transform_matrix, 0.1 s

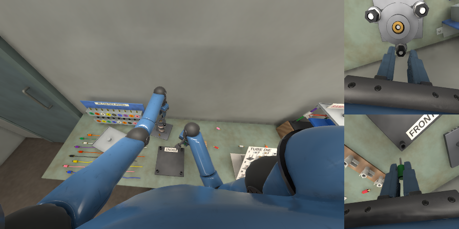R 376 -156 176, 9 2 -100, 73 68 8, 13. L 633 -38 188, 0 0 -100, 71 70 0, 26. Base. Camera 102 -14 901, 58 -11 -81, -19 -98 0
right matrix: -0.682 0.726 0.093 0.376 0.730 0.683 0.019 -0.156 -0.050 0.080 -0.996 0.176; gripper: 0.013
left matrix: -0.705 0.710 -0.002 0.633 0.710 0.705 0.000 -0.038 0.001 -0.001 -1.000 0.188; gripper: 0.026
base: 0.000 0.000 0.000

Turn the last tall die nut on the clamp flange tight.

right gripper: 0.000
left matrix: -0.592 0.806 -0.002 0.633 0.806 0.592 0.000 -0.039 0.002 -0.001 -1.000 0.182
